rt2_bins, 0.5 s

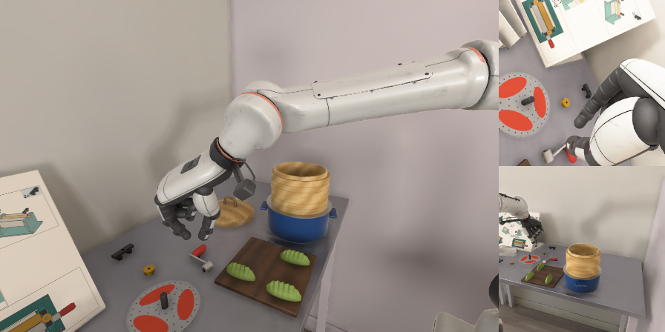R 607 320 150, 21 -23 -95, 77 64 1, 4, tips 22 48 177, 23 84 178, 9 62 106, -14 57 94, -30 55 85. Base. Camera 228 555 428, 65 -70 -29, -73 -68 0

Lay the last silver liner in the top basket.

0 132 171 89 128 124 126 247 128 128 128 128 128 128 128 128 128 128 128 128 128 128 128 128 128 128
